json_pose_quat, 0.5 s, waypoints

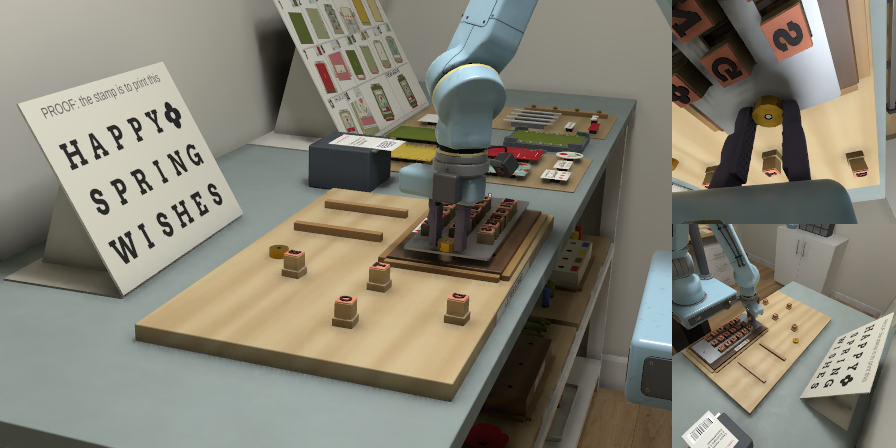R 414 75 881, 0 1 -100, -97 23 0, 24. Camera 135 1245 1287, 34 -89 -31, -93 -36 2
{"arm": {"position": [0.414, 0.075, 0.881], "rotation": [0.001, -0.622, 0.783, 0.003], "gripper": 0.024}}

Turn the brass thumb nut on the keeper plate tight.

{"arm": {"position": [0.422, 0.083, 0.881], "rotation": [-0.003, -0.110, 0.994, 0.004], "gripper": 0.013}}
